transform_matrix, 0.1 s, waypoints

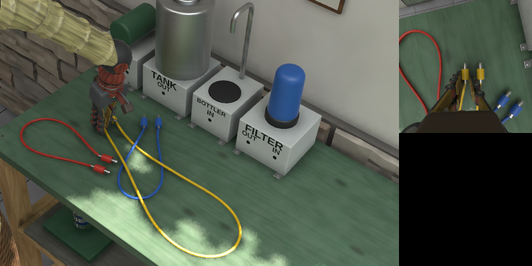R 513 -200 24, 9 21 -97, 89 -46 -1, 17. Camera -573 -788 1229, 68 20 -71, 34 -94 7
matrix: 0.455 0.885 0.095 0.513 0.861 -0.465 0.207 -0.200 0.228 -0.013 -0.974 0.024; gripper: 0.017

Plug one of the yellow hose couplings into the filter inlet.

matrix: 0.454 0.886 0.098 0.514 0.862 -0.464 0.205 -0.202 0.227 -0.008 -0.974 0.042; gripper: 0.000
